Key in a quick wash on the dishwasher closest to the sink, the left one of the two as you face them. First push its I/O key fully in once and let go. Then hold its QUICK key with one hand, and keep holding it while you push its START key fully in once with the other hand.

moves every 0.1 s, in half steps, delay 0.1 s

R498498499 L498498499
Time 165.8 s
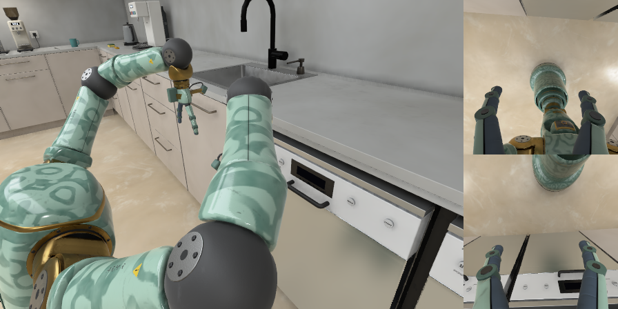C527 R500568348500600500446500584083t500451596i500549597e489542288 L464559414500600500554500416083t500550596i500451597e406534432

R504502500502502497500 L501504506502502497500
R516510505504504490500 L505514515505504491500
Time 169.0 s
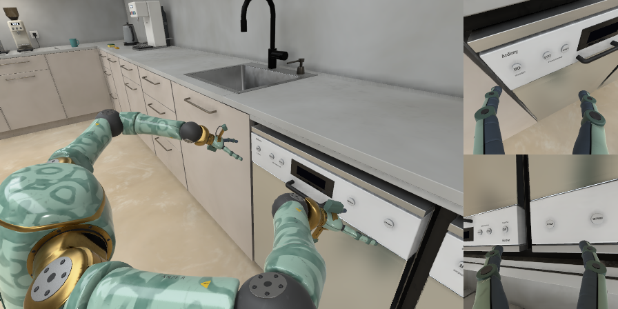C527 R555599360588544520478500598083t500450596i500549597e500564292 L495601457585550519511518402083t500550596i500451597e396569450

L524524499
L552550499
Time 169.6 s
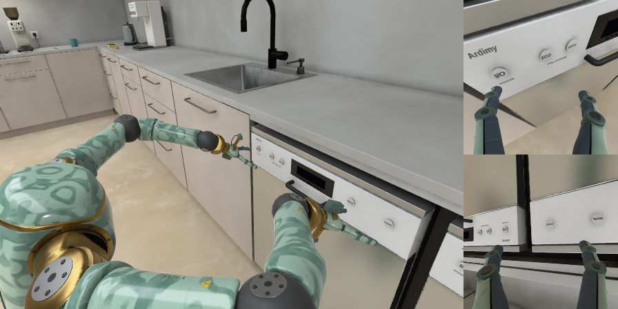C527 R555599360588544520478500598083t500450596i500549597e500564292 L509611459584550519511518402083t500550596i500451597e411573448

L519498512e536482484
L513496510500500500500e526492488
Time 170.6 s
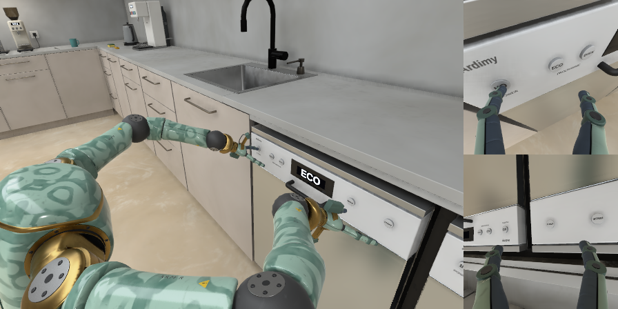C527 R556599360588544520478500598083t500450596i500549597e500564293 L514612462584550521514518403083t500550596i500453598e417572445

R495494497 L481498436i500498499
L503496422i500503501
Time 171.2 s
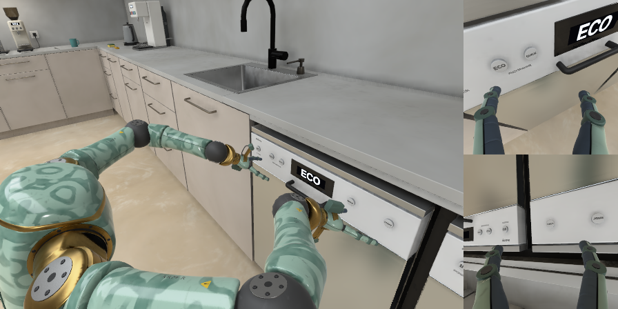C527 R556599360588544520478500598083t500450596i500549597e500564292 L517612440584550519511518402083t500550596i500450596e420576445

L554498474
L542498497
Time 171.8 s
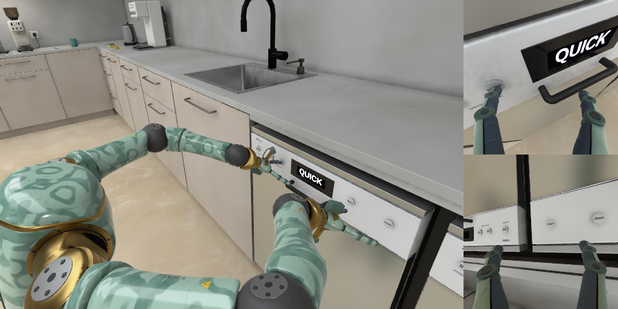C527 R555599360588544520478500598083t500450596i500549597e500564292 L531612435584550519511518402083t500550596i500450596e433577436

hold
L506498506
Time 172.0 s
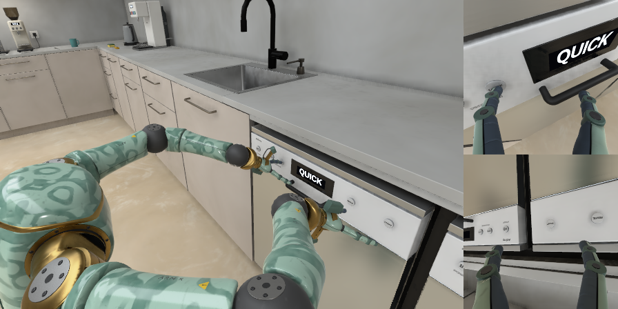C527 R555599360588544520478500598083t500450596i500549597e500564292 L531612436584550520513517402083t500550596i500452597e434577436

hold
R503502499
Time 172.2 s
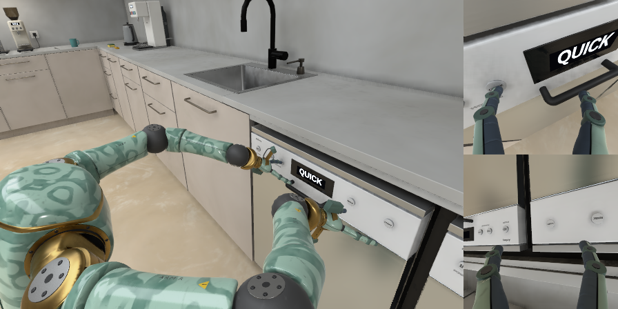C527 R555599360588544520478500598083t500450596i500549597e500564293 L531612436584550521514517402083t500550596i500452597e434577436

R524512491 Li500498500
R547526485 Li500497500
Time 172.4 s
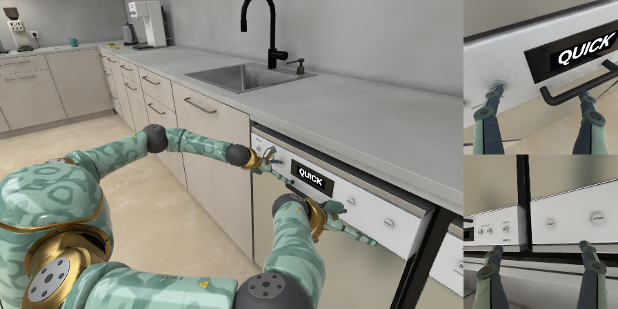C527 R556599360588544520478500598083t500450596i500549597e500565293 L531612436584550521514517403083t500550596i500452597e434577436

R566536480e506514513
R577538482 L507500504i500497499
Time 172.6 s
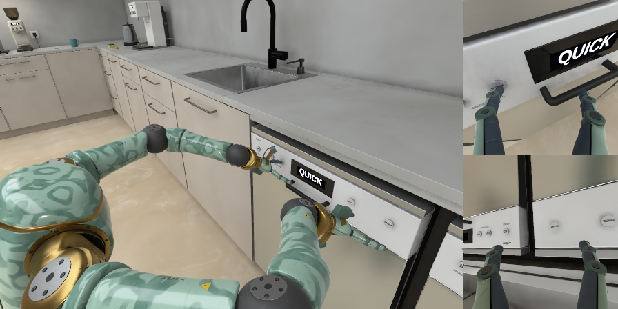C527 R561602358588544520478500598083t500450596i500549597e501566293 L531612436584550521514517403083t500550596i500452597e434577436

R572530493
R562520506 Li500497498
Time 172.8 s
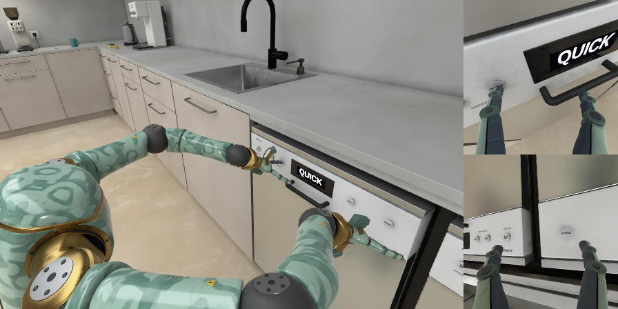C527 R570607356588544520478500598083t500450596i500549597e502568296 L531612435584550521514517403083t500550596i500452598e434577436

R546508512 Li500496498
R531502514
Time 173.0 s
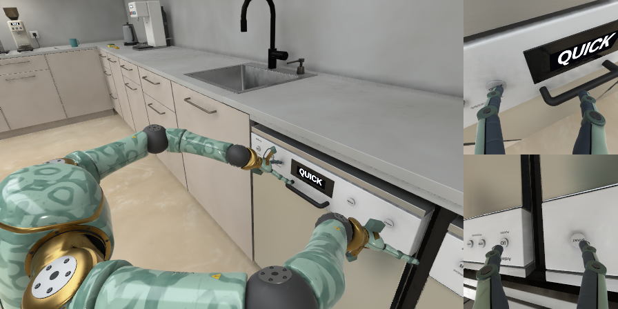C527 R577609356588544520478500598083t500450596i500549597e503570300 L531612436584550522515517403083t500550596i500452597e434577436

R519498514
R513496510
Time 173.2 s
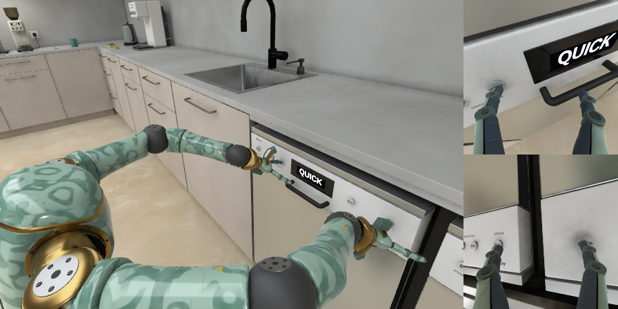C527 R581610358588544520478500598083t500450596i500549597e504571305 L531612436584550522515517403083t500550596i500452597e434578436

R507496507
Li500496498
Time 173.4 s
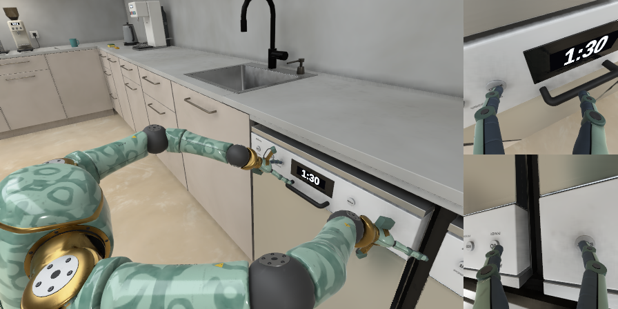C527 R582610358587544521477500597083t500450596i500549597e504571305 L531612435584550521514517403083t500550596i500451597e434578436

hold
R506498506i500501500 Li500496499
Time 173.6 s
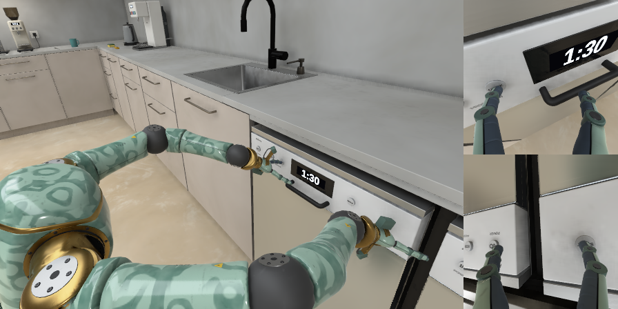C527 R582610358587544521476500597083t500450596i500549597e504571305 L531612435584550521514517403083t500550596i500451597e434578436

hold
R497496501 Li500495499
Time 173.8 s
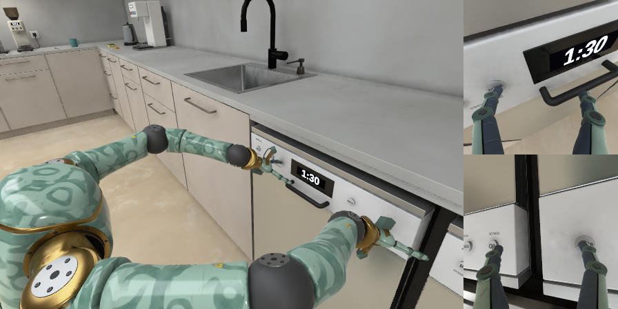C527 R582610359587544522476500597083t500450596i500548597e504571305 L531612436584550521514517403083t500550596i500451596e434578436

R484496492
R466494483i500502499
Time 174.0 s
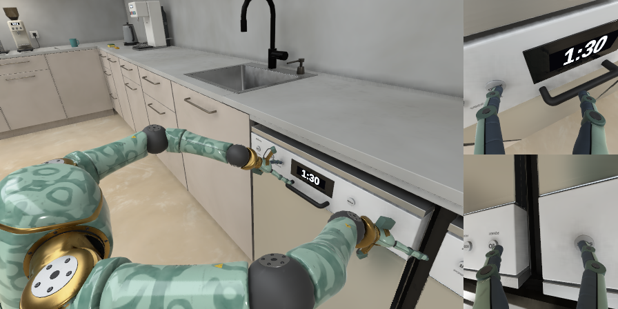C527 R581610359587544522476500597083t500450596i500548597e504571305 L531612435584550521514517403083t500550596i500451597e434578436

R452490475e491484454
R443484474 L491498499i500494497
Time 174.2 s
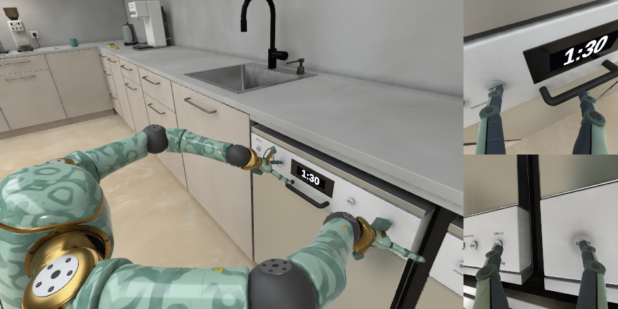C527 R578609357587544521477500597083t500450596i500549597e503571301 L531612435584550522515517403083t500550596i500452598e434578436

R441482478i500499500 L469496490
R439476481i500499500 L438488478
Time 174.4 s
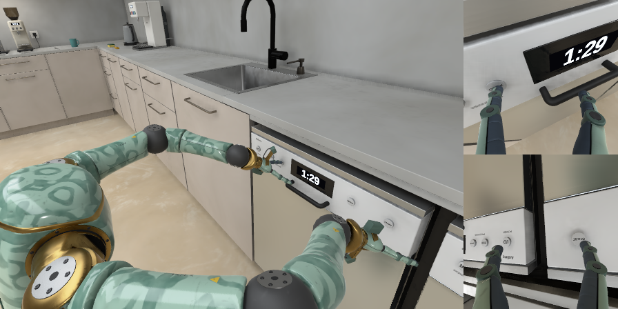C527 R571608354588544520478500598083t500450596i500550596e501568292 L530612435584550521513518403083t500550596i500449597e431577438

R438470483 L413474477i500500499e435482540
R445470487 L403466485i500503501e427474537
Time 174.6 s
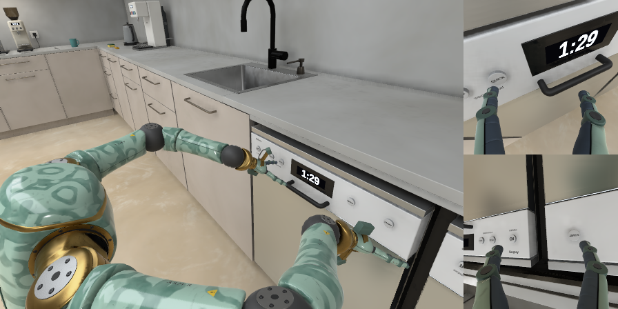C527 R565605352588544520478500598083t500450596i500549597e499567287 L523610433584550519512518402083t500550596i500446595e424575443

R454474490 L403462497i500504501
R466480493 L419462506
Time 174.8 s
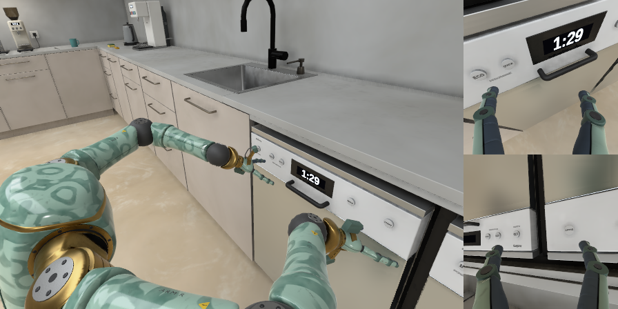C527 R559602350588544520478500598083t500450596i500549597e498567284 L512606431584550519511518402083t500550596i500448596e415573446

R476486497 L440468510
R487492499 L464478506
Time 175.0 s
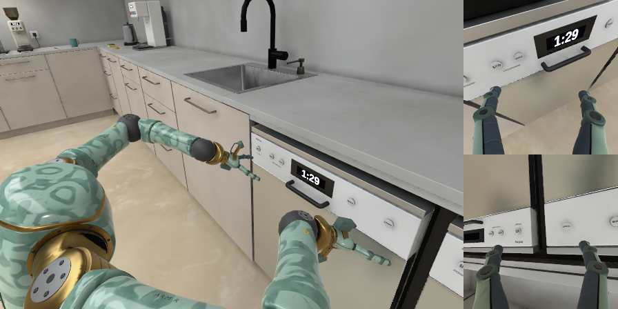C527 R556600350588544520478500598083t500450596i500549597e497566283 L504602432585550519511518402083t500550596i500451596e408571448

L485490502
R498498499
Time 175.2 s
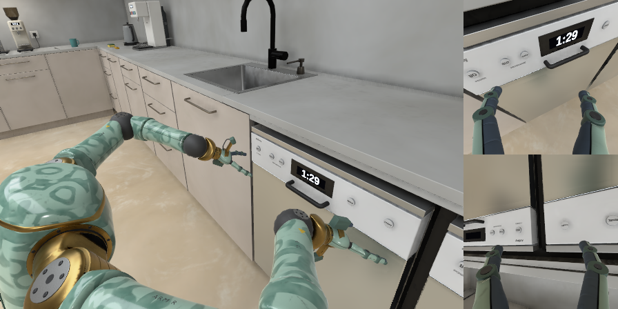C527 R555600350588544520478500598083t500450596i500549597e497566283 L501601433584550519511518402083t500550596i500451596e407571449

hold
hold
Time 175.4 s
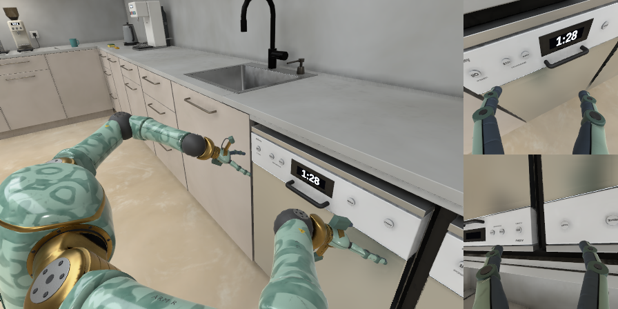C527 R555600350588544520478500598083t500450596i500549597e497566283 L501601433584550519511518402083t500550596i500451596e406571449

hold
hold
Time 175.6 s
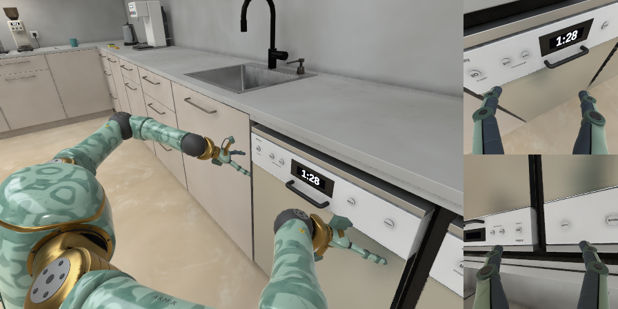C527 R555600350588544520478500598083t500450596i500549597e497566283 L501601433584550519511518402083t500550596i500451596e406571449

hold
hold
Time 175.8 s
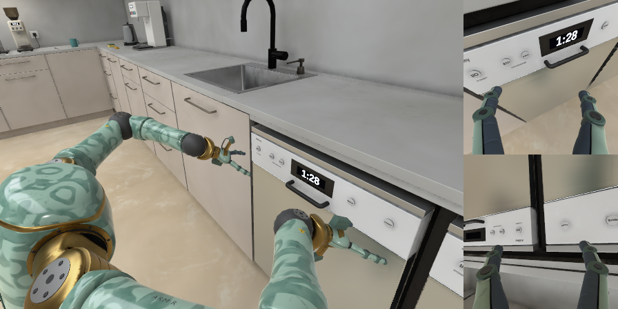C527 R555600350588544520478500598083t500450596i500549597e497566283 L501601433584550519511518402083t500550596i500451596e406571449

hold
hold
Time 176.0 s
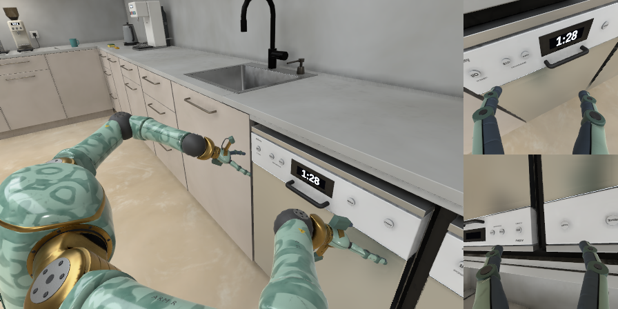C527 R555600350588544520478500598083t500450596i500549597e497566283 L501601433584550519511518402083t500550596i500451596e406571449

hold
hold
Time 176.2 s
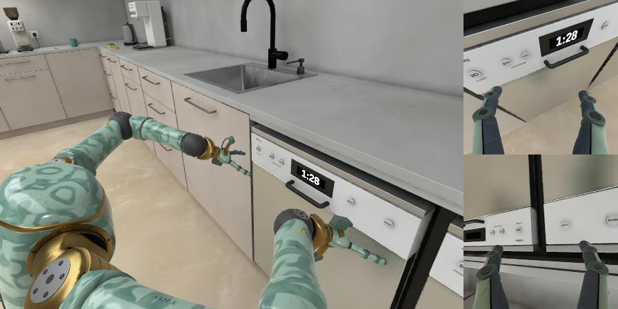C527 R555600350588544520478500598083t500450596i500549597e497566283 L501601433584550519511518402083t500550596i500451596e406571449

hold
hold
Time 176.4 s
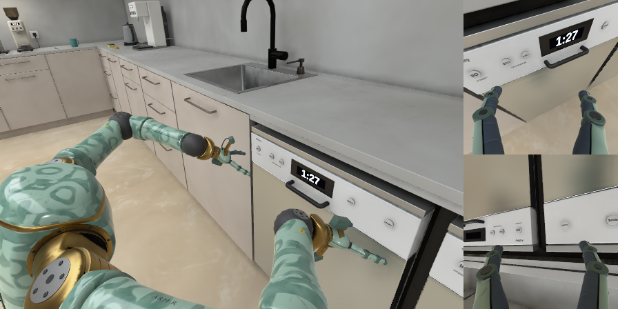C527 R555600350588544520478500598083t500450596i500549597e497566283 L501601433584550519511518402083t500550596i500451596e406571449

hold
hold
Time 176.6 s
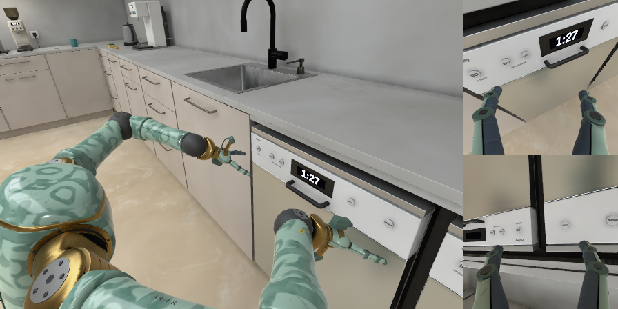C527 R555600350588544520478500598083t500450596i500549597e497566283 L501601433584550519511518402083t500550596i500451596e406571449

hold
hold
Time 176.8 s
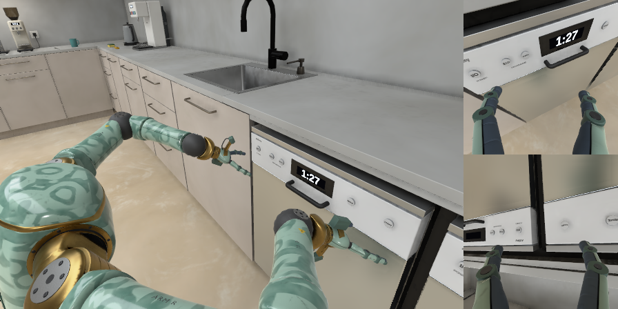C527 R555600350588544520478500598083t500450596i500549597e497566283 L501601433584550519511518402083t500550596i500451596e406571449

done
